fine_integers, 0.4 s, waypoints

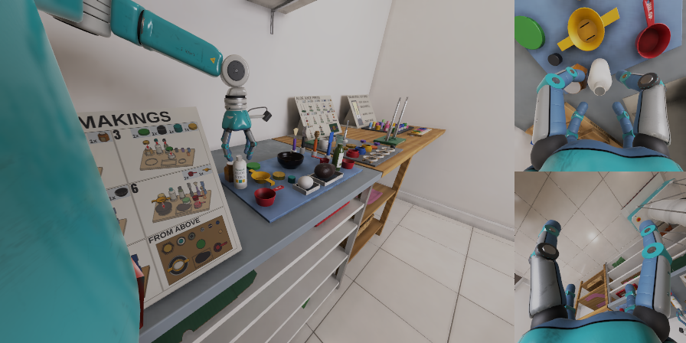R 410 -389 354, 0 0 -100, 1 100 0, 126, tips 0 -73 123, 72 0 123, 0 72 123, -72 0 123. L 410 483 122, 1 0 -100, 29 -96 1, 61, tips 0 37 123, 37 0 123, 0 -37 123, -37 0 123. Base. Head 50 25. Camera 136 70 293, 58 69 -42, 76 -64 0
40976,-38879,35360,-87,-31374,-34,12610,0,-7260,12320,7239,0,12327,0,7240,12327,-7240,0,12327,41035,48278,12211,31028,4574,106,6088,0,3716,12317,3707,0,12323,0,-3712,12334,-3681,0,12311,0,0,0,8701,4366

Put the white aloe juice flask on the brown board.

40999,-38869,35355,-88,-31367,-32,12610,0,-7253,12323,7235,0,12329,0,7235,12329,-7235,0,12329,41019,48253,8264,31035,4555,128,6044,0,3696,12315,3679,0,12320,0,-3684,12332,-3735,0,12313,-8,0,-2,8694,4366
